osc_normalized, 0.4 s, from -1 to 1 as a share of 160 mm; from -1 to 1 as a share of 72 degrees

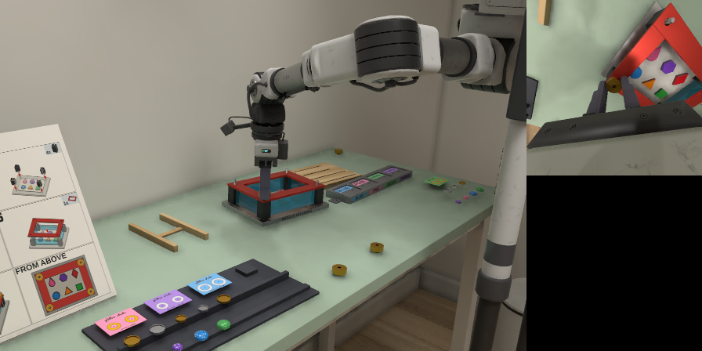R 588 252 72, 1 0 -100, 66 -75 0, 26. Base. Camera -188 1127 499, 63 -71 -32, -74 -67 3

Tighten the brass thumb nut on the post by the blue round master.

[-0.002, 0.002, 0.000, 0.001, 0.001, -0.068, 0.99, 0.000, 0.000, 0.000]
